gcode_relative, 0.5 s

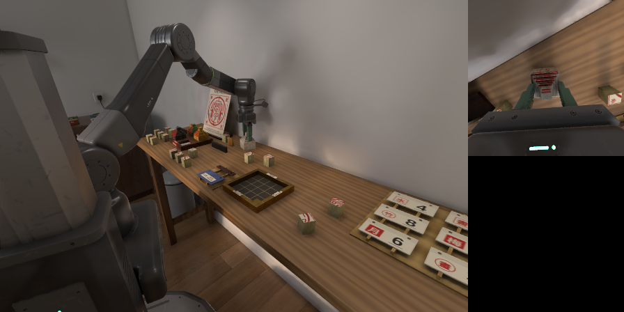R 413 -571 55, 0 0 -100, -100 7 0, 48. Base. Camera -484 -179 396, 86 -31 -41, -36 -93 -6

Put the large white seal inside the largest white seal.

G91 G1 X0.1 Y-0.6 Z0.1 A0.0 B0.0 C0.0 S37.7
